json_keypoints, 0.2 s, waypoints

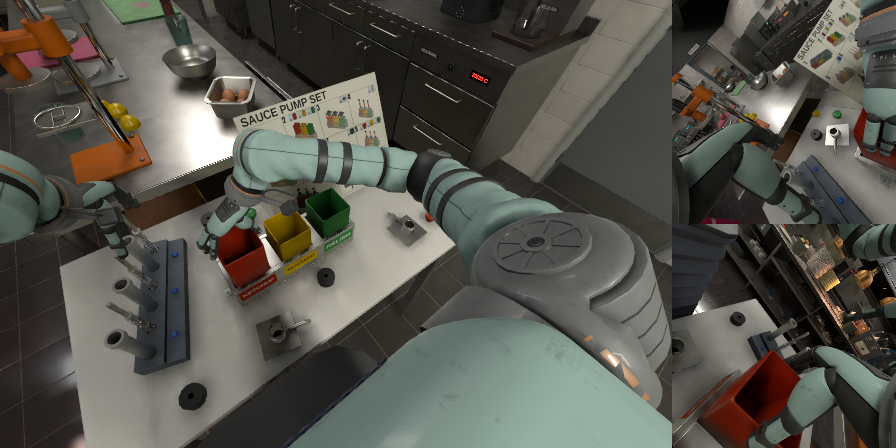R 426 -65 197, 12 -1 -99, 0 100 -1, 81, tips 13 -11 103, 17 85 105, 3 82 105. L 477 65 294, 0 0 -100, -94 34 0, 81, tips 13 10 103, 18 -89 104, 3 -90 105. Base. Head -36 51. Camera 78 -45 656, 47 -37 -80, -59 -81 3
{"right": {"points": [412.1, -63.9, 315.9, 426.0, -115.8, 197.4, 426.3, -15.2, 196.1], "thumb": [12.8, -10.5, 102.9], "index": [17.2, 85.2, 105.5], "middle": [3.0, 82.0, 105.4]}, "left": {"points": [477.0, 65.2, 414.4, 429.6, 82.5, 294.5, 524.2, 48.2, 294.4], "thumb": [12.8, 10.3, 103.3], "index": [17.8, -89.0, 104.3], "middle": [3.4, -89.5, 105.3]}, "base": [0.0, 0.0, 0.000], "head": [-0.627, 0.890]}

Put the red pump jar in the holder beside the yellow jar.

{"right": {"points": [412.6, -64.0, 315.6, 426.8, -108.8, 197.1, 427.0, -22.5, 195.9], "thumb": [11.9, 8.6, 106.0], "index": [17.7, 72.2, 108.5], "middle": [3.4, 71.9, 105.2]}, "left": {"points": [476.8, 64.9, 414.5, 429.4, 82.3, 294.6, 524.0, 48.0, 294.4]}, "base": [0.1, -0.1, 0.000]}
